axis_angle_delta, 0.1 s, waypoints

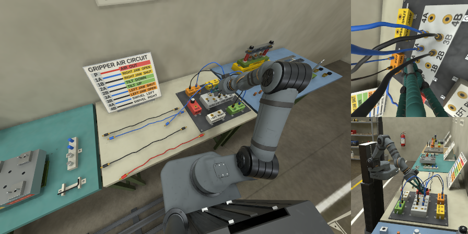R 588 -260 120, 66 8 -75, -26 -91 -32, 12. Base. Head -13 55. Camera 10 153 709, 56 -13 -82, -22 -98 0

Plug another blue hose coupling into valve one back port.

position: -0.4 0.1 -0.6; rotation: -0.79 0.45 0.41 0.5; gripper: 0.0
base: 0.0 0.0 0.0
head: 0.2 0.0
